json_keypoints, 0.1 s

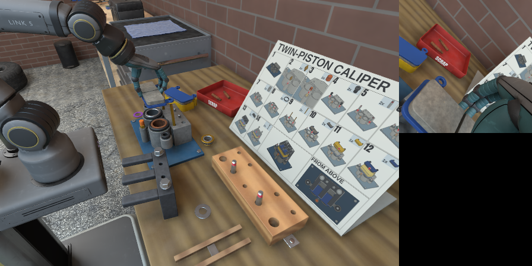R 370 -57 173, 0 0 -100, 100 -1 0, 41, tips 13 10 105, 20 63 106, 5 63 106. Base. Camera 252 -620 457, 33 72 -62, 90 -44 -3
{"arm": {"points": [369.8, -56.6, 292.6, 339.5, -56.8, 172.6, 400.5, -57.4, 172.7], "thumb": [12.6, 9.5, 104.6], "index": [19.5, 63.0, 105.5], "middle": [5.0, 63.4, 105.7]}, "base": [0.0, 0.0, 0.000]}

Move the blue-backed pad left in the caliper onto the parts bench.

{"arm": {"points": [369.9, -57.2, 296.2, 347.1, -57.5, 176.2, 393.3, -57.9, 176.3], "thumb": [13.6, 25.8, 101.6], "index": [19.1, 55.4, 103.7], "middle": [5.5, 53.2, 103.3]}, "base": [0.0, 0.1, 0.000]}
